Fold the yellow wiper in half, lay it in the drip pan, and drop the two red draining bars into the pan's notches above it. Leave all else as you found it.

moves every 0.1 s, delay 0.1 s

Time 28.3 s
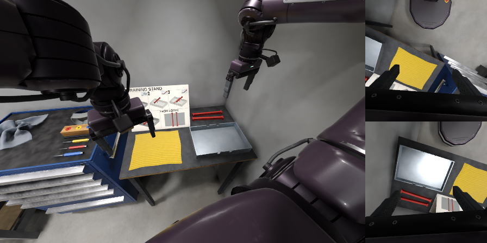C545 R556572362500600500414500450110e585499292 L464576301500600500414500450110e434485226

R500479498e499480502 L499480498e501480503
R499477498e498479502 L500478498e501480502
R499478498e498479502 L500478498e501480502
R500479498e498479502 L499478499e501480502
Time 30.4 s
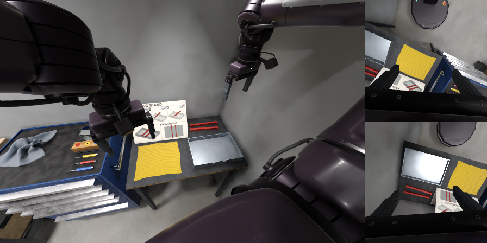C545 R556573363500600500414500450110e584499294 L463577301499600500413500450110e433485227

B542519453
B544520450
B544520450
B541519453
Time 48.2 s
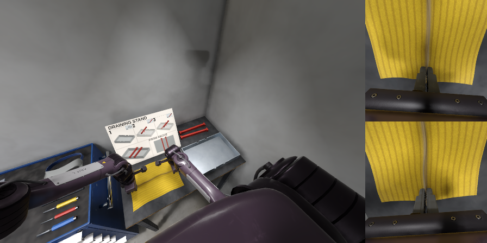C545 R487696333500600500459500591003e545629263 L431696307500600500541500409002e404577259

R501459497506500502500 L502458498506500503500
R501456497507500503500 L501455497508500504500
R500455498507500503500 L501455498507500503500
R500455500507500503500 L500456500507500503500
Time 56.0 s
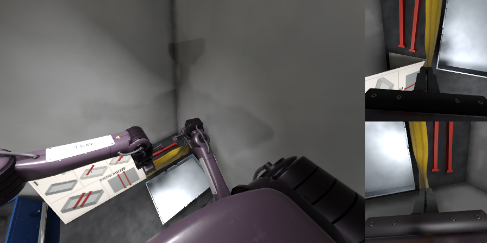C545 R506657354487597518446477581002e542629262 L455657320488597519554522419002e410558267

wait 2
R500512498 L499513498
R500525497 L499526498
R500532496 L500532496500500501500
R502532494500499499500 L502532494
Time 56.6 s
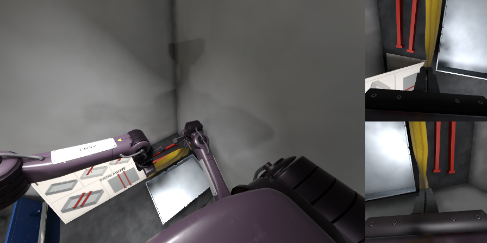C545 R506663354487597518446478581002e542629260 L455663320488598518554522419002e411561268

R508530485499499498500 L508530485499500499500
R514525477498500498500 L513525477498500498500
R517522473498500498500 L516522473497500498500
R517521472497500498500 L517521472497500498500
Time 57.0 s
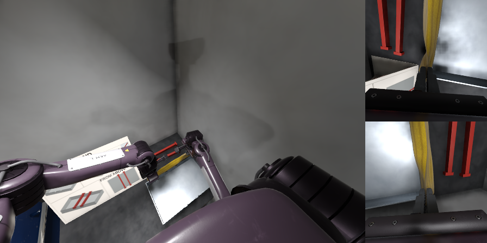C545 R509676348489598516445480581002e546629253 L458676314488598516554520418002e413569267

R517521472497500498500 L517521472497500498500
R517521473497500498500 L517521473497500497500
R517521473495500497500 L517521474495500496500
R516519474493500496500 L516520474494500496500
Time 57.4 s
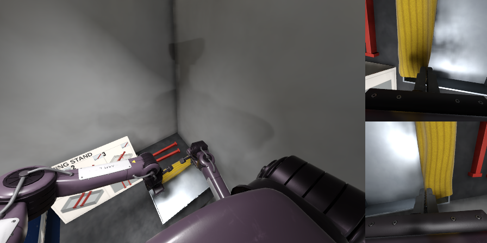C545 R517686337492599512445486582002e550628244 L466686303492599512555514418002e415577267

R516518474493500495500 L516518474493500495500
R516517474493500495500 L516517474493500495500
R515512476495500497500 L515512476496500497500
R513507479 L513507479498500499500
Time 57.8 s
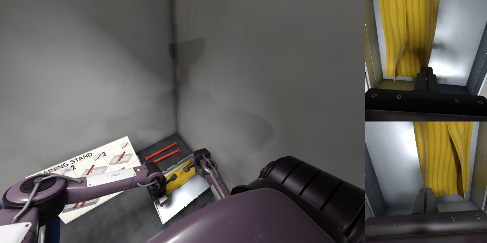C545 R524694326499600502444498583002e554626240 L473694292499600501555502417002e418583265

R512504480 L512504480
R511502482 L511502481
R506501489 L507501488
R502499496500500499500
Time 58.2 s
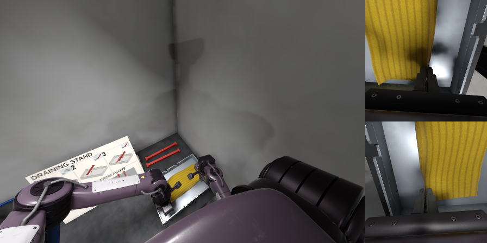C545 R529697318500600500444500583002e555623232 L479697284499600500555500417002e419587265

R500499499
L499499500
hold
hold
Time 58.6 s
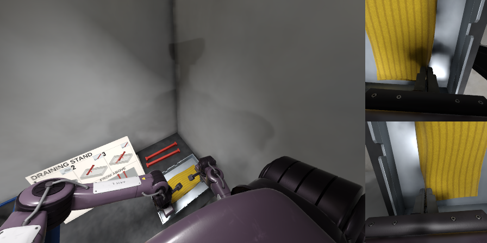C545 R530697317500600500444500583002e556623232 L479697283499600499555500417002e420587265

L499499498
R499499497
hold
hold
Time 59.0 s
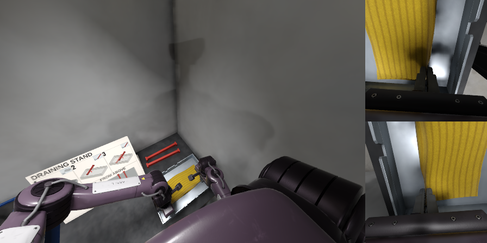C545 R530697317500600500444500583002e556623232 L479697283499600500555500417002e419587265

hold
R500500499500500500531 L500500498500500500531
hold
hold
L499499499
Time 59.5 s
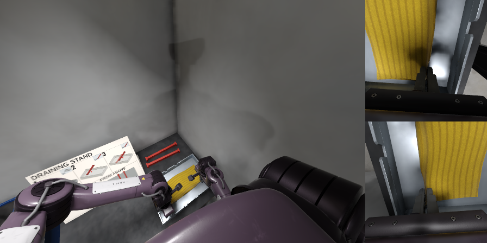C545 R530697317500600500444500583011e556623232 L479697283499600499555500417002e419587265

hold
hold
hold
hold
R501493497 L501494497
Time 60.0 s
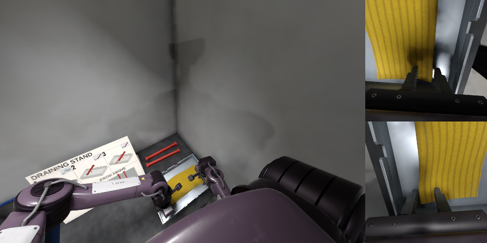C545 R530697317500600500444501583033e556623232 L479697283499600499555500417033e419587265

R502483495 L503484495
R502473494 L502472493
R500464496 L499462491
R489467503 L493463491
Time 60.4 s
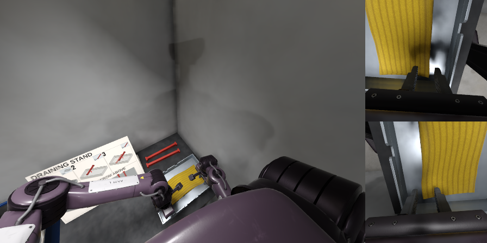C545 R530690315500600500444500583033e557622229 L480690281500600499555500417033e417584265

R472481515500501500500e499511525 L487475491
R461494524500502500500 L481487492500500500500
R458500527500502500500 L479491493
R457501526 L477492492
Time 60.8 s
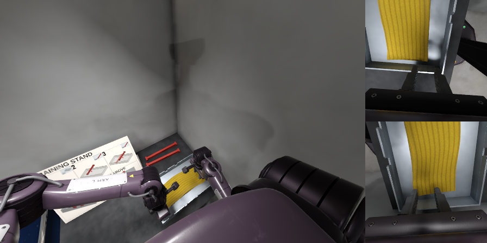C545 R520681321500600500446500584033e556625239 L474678278500600500555500417033e409578264

R458501525500501501500 L478493490
R458501525500502501500 L478493490
R458501524 L478493490e482487488
R459501525501502500500 L478493491
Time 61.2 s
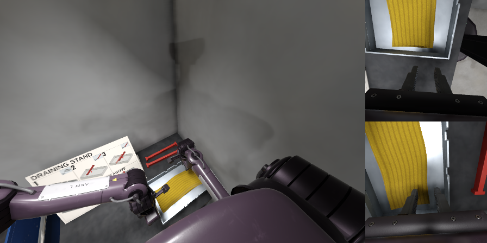C545 R502682333500600499448501585033e550629256 L465675274500600500555500417033e401573258

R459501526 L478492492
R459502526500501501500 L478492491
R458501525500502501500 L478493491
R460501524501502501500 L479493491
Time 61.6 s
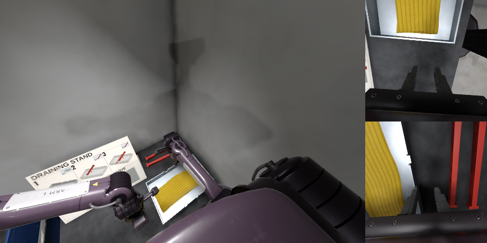C545 R483683345500600499450501586033e538628272 L455672271500600500555500417033e393568251

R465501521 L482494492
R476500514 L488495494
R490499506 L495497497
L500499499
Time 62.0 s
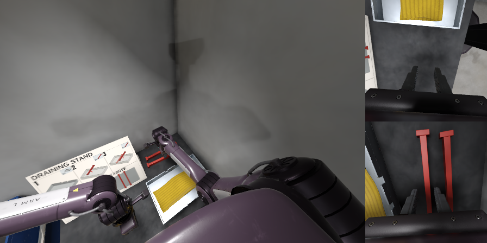C545 R469684354500600500451500587033e527623284 L448669268500600500555500417033e388565244

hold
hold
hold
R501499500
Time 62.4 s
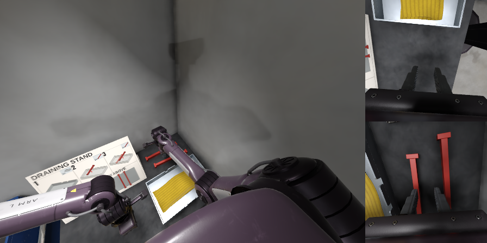C545 R468684354499600500451500587033e526622284 L447669268500600500555500417033e387565243

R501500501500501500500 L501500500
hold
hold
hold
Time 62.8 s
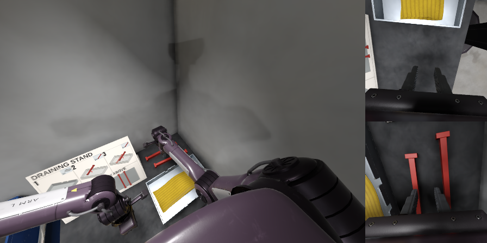C545 R468684355500600500452500588033e526622284 L447669268500600500555500417033e388565244

R507503488
R512509478500501500500
R510522482 L501500499
R505530492
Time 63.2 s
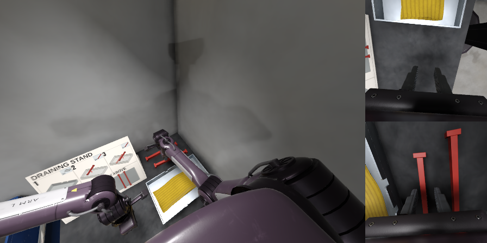C545 R471687349500600500453500588033e529624280 L447669268500600500555500417033e388565244

R502528498
R500519500
R500509500
hold
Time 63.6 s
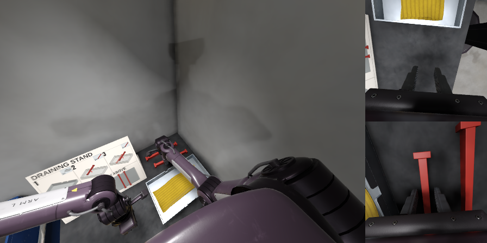C545 R471698348500600500453500588033e529624280 L447670268500600500555500417033e388565244

hold
R502498499500500500466
R501499499
hold
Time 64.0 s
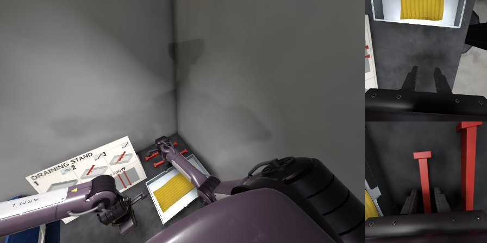C545 R471698348500600500453500588033e528624280 L447670268500600500555500417033e387565244

hold
hold
hold
R501497499 L501499499
R501487499500501500500
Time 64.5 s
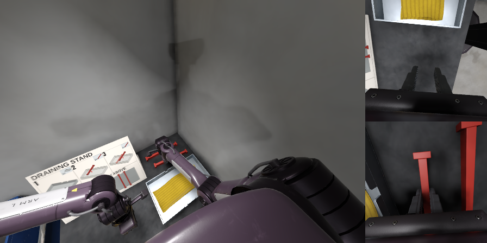C545 R471698348500600500453500588013e528624280 L447670268500600500555500417033e387565244

R501477500500503500500
R501473499500508500500
R501474498500514500500
R502475496500517499500
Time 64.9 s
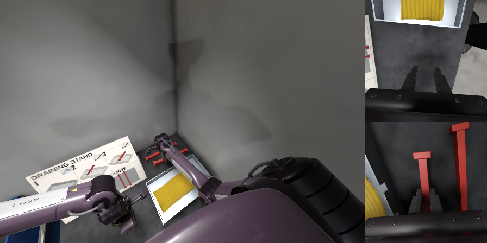C545 R471691348499600500458500591013e529625279 L447670268500600500555500417033e387565244

R503477493500517499500
R506483488500517500500
R509489482500517500500
R511494478500517499500
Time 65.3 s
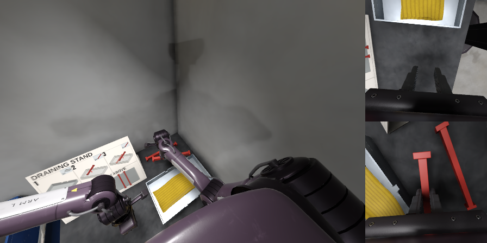C545 R473682345499600500484500599013e532626277 L447670268500600500555500417033e388565244

R511498477500517499500
R510500477500517500500
R510500477500517500500
R510499477500517499500
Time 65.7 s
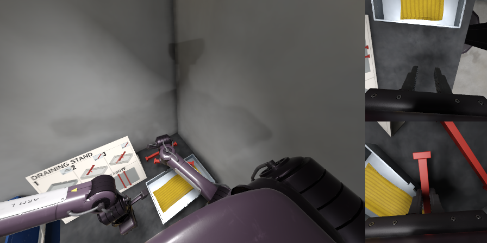C545 R477680336499600500510500599013e539628272 L447670268500600500555500417033e387565244

R511499477500517499500
R511500477500517500500e516502488
R511500477500517500500
R511499478500517500500
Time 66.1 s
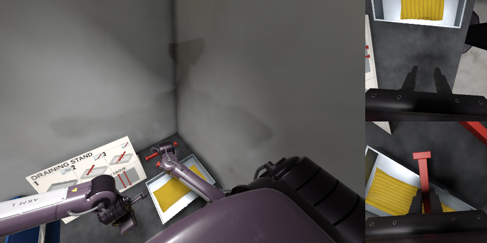C545 R481681326500600500536500593013e547629266 L447670268500600500555500417033e387565244

R511499478500517500500
R510500477499517499500
R510500477499517499500
R510500477500517500500
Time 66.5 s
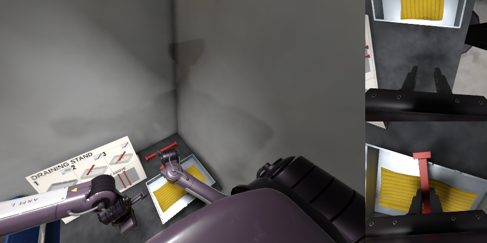C545 R486681317500600500560500580013e555629263 L447669268500600500555500417033e387565244

R511502478500517500500
R509507482500516500500
R507511486500515499500
R503507492499509499500
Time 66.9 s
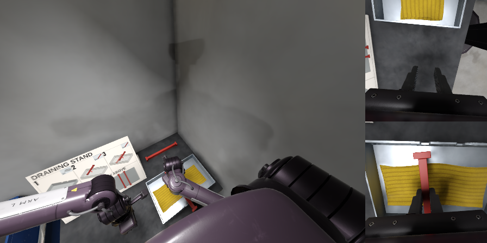C545 R490682308499600501578500562013e561628260 L447669268500600500555500417033e387565244

R501501498
hold
hold
R495499508
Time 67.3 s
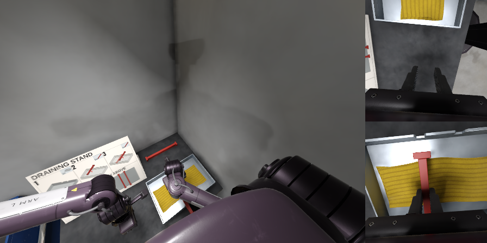C545 R490685306500600500583500556013e561628259 L447670268500600500555500417033e387565244

R489499517
R486499520
R487499518
R493498511
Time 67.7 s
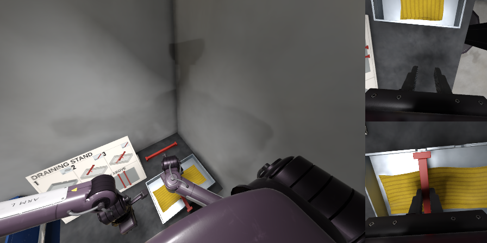C545 R486685312500600500583500556013e555629262 L447669268500600500555500417033e387565244

hold
hold
hold
hold
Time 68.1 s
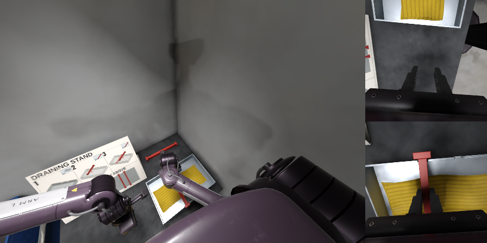C545 R484685315500600500583500556013e552629263 L447669268500600500555500417033e387565244

hold
R500501499
R500504498
R500507498
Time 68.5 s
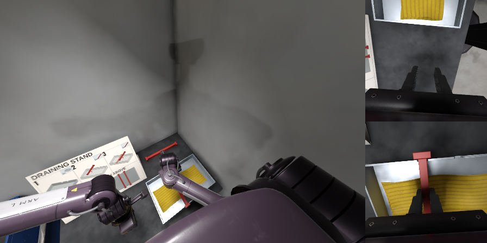C545 R484685315500600500583500556013e552629263 L447670268500600500555500417033e387565244

R500509499
R501510499
R501509499
R501505499
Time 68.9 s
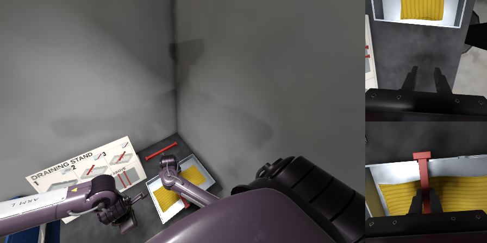C545 R484689315500600500583500556013e549629260 L447669268500600500555500417033e387565244

R501501499
hold
hold
R501501499500500500520
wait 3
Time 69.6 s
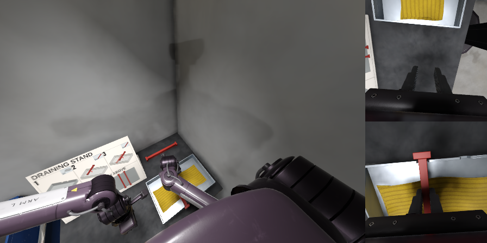C545 R484690315500600500583500556013e548629259 L447670268500600500555500417033e387565244

hold
hold
hold
hold
R501493500
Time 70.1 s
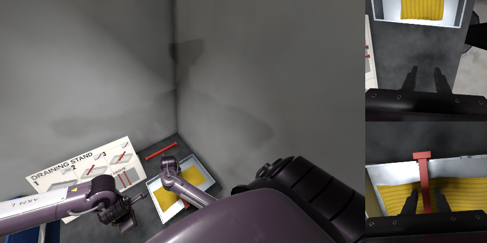C545 R484691315500600500583500556033e548629259 L447669268500600500555500417033e387565244

R501482500
R499476503500498500500
R497476509500495500500
R495483514500491500500
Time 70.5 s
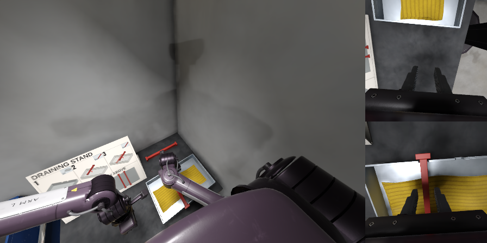C545 R483683316500600500582500558033e551629264 L447669268500600500555500417033e387565244

R493492518500486500500
R492498519500483500500
R493501519500482500500
R493501520500482500500
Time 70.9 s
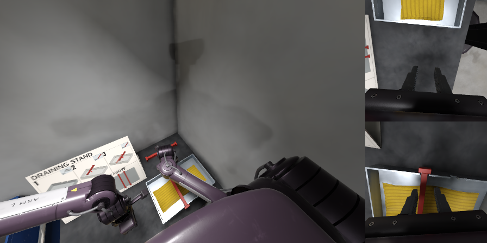C545 R480680324500600500567500574033e548629269 L447669268500600500555500417033e387565244

R493501520500483501500
R492501520500483501500
R493501519500482500500
R493501519501482500500
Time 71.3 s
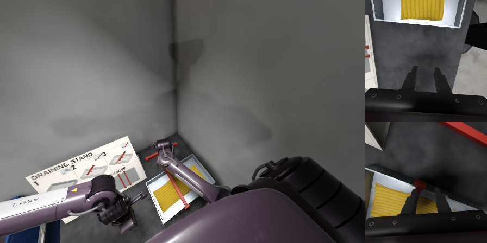C545 R477681333500600499545500589033e541628271 L447669268500600500555500417033e387565244

R493501520501483501500
R493500520500483501500
R493500520500482500500
R492501520500482500500
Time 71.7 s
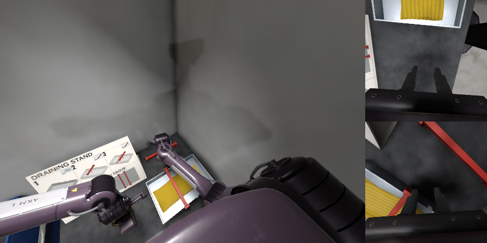C545 R474682341500600500523500597033e534627275 L447669268500600500555500417033e387565244

R493501520500483500500
R493501519501483501500
R493500519501483501500
R493500519500483500500
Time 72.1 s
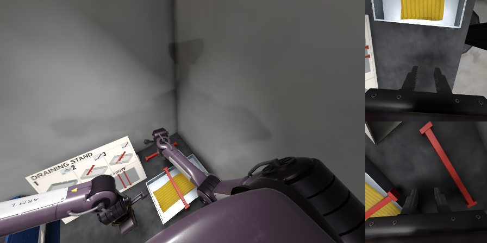C545 R470683351500600500492500600033e528624281 L447669268500600500555500417033e388565244

R493501520500482500500
R493501520500482500500
R493501520500483500500
R493500520500483501500
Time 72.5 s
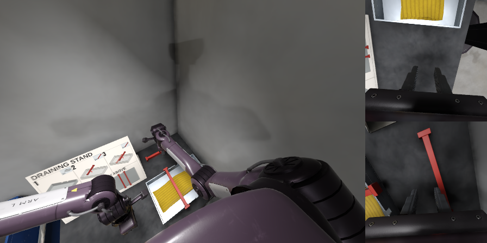C545 R466684360501600499466501594033e523620288 L447669268500600500555500417033e387565244

R493500520501483501500
R495500515501486500500
hold
hold
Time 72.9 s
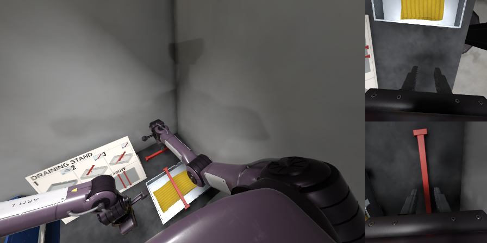C545 R463684367501600500446501584033e519613296 L447669268500600500555500417033e388565243

hold
hold
hold
hold
hold
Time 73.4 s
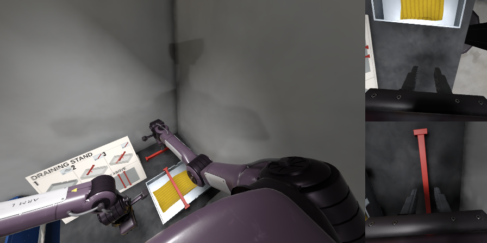C545 R463684367500600500446500584033e518613297 L447669268500600500555500417033e387565244

R501498499
hold
hold
hold
R501510498500500501500
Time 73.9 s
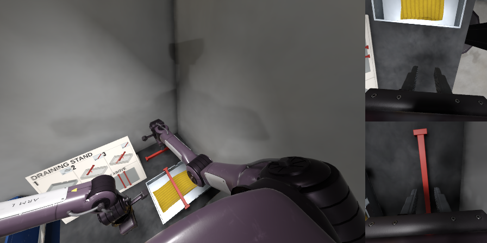C545 R463684367500600500446500584033e519613297 L447669268500600500555500417033e387565244

R501521498
R501526498
R501525499500499500500
R501519499
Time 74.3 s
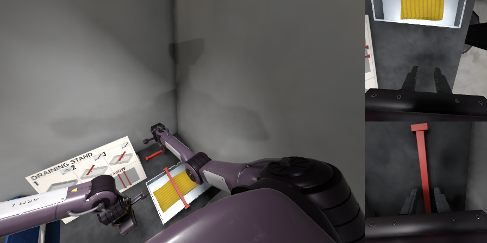C545 R463692367500600500446500584033e517612298 L447669268500600500555500417033e387565244

R501512498
R501505498
hold
hold
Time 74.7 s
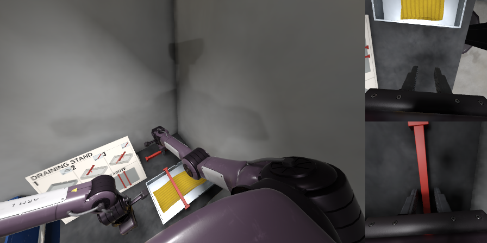C545 R463699367500600500445500584033e515609301 L447669268500600500555500417033e388565243

R502499498500500500466
hold
hold
hold
hold
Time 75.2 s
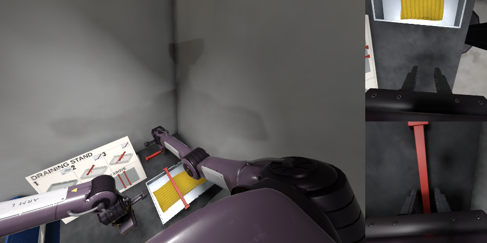C545 R463699367500600500445500584030e515608301 L447669268500600500555500417033e388565244

hold
R502496499
R502485499500502500500
R501472499500504501500
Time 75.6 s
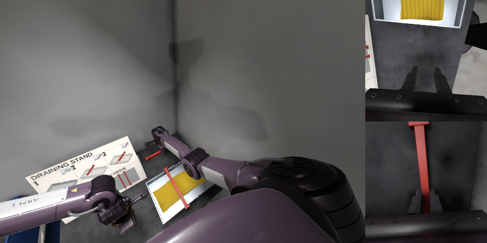C545 R463699367500600499445500584013e515609301 L447669268500600500555500417033e388565243

R501466498500510501500
R503467496500516500500
R507472490500518499500
R513479483500518499500
